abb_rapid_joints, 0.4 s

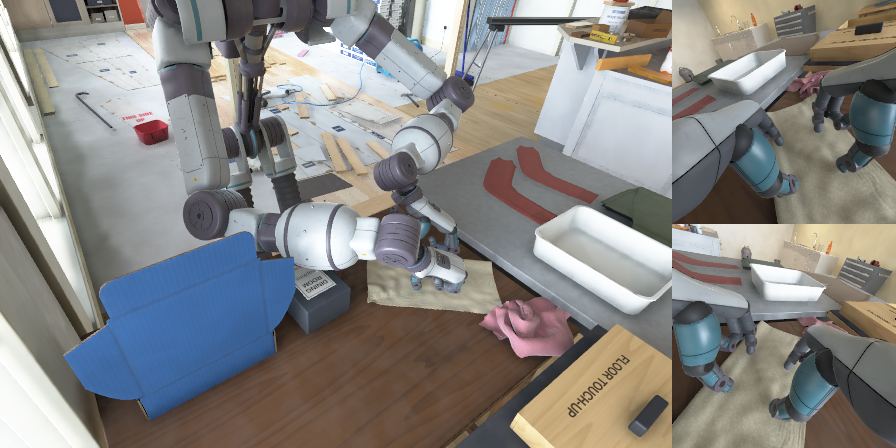R joints 52 12 -36 83 53 -71 -11, 712 83 24, -23 19 -95, 65 76 0, 38, tips 22 18 153, 21 98 155, 8 55 93. L joints 62 42 -74 114 12 -93 123, 645 144 25, 23 -19 -96, -64 -77 0, 38, tips 21 -18 153, 21 -98 155, 9 -55 93. Torso joints 508. Base. Camera 1116 -518 736, -63 47 -61, 58 82 3
T_ROB_R: MoveAbsJ [52.5,12.2,-36.2,82.5,53.3,-71.0,-10.9], vmax, fine, tool0;
T_ROB_R: g_MoveTo 38.2;
T_ROB_R: Set_thumb [21.6,17.7,153.2];
T_ROB_R: Set_index [21.3,98.2,154.8];
T_ROB_R: Set_middle [8.5,54.5,92.9];
T_ROB_L: MoveAbsJ [62.3,42.1,-74.1,114.5,12.4,-93.0,123.3], vmax, fine, tool0;
T_ROB_L: g_MoveTo 37.6;
T_ROB_L: Set_thumb [21.4,-18.1,153.2];
T_ROB_L: Set_index [21.3,-97.6,154.8];
T_ROB_L: Set_middle [8.8,-54.7,92.6];
Set_torso [507.7];
Set_base [0.0,0.0,0.0];

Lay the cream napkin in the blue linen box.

T_ROB_R: MoveAbsJ [52.3,12.2,-36.3,82.5,53.1,-70.7,-11.0], vmax, fine, tool0;
T_ROB_R: g_MoveTo 38.5;
T_ROB_R: Set_thumb [21.2,17.4,153.3];
T_ROB_R: Set_index [21.2,97.8,154.8];
T_ROB_R: Set_middle [8.5,54.5,93.1];
T_ROB_L: MoveAbsJ [62.1,42.1,-74.1,114.3,12.2,-92.8,123.4], vmax, fine, tool0;
T_ROB_L: g_MoveTo 37.9;
T_ROB_L: Set_thumb [21.7,-18.2,153.3];
T_ROB_L: Set_index [21.3,-97.8,154.8];
T_ROB_L: Set_middle [8.7,-54.2,92.5];
Set_base [0.2,0.0,0.0];
